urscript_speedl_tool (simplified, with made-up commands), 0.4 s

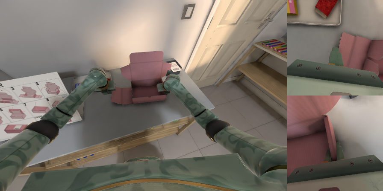R 139 555 455, -6 87 49, 99 -1 13, 9. L -231 517 402, -5 95 31, 99 0 14, 0. Base. Camera 1355, 0 81 58, 100 0 0

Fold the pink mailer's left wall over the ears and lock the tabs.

right: speedl(in_tool([0.000, -0.001, 0.000, 0.00, 0.00, 0.00]), a=5)
right: rq_move(255)
left: speedl(in_tool([-0.020, -0.038, 0.059, 0.00, 0.00, 0.00]), a=5)
left: rq_move(255)
set_base([0.000, -0.001, -0.002])
